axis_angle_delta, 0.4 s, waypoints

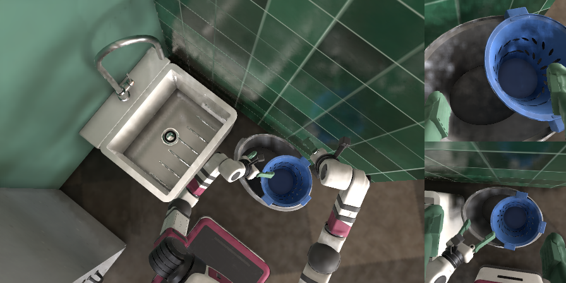R 602 38 749, 31 14 -94, -17 -96 -20, 100. L 521 137 392, 53 -41 -74, -25 -91 33, 100. Camera 297 239 1917, 11 7 -99, 62 -79 1

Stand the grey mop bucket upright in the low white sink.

right position: 0.0 0.0 0.0
left position: -0.3 -0.7 -0.7; rotation: 0.46 0.70 -0.55 0.8
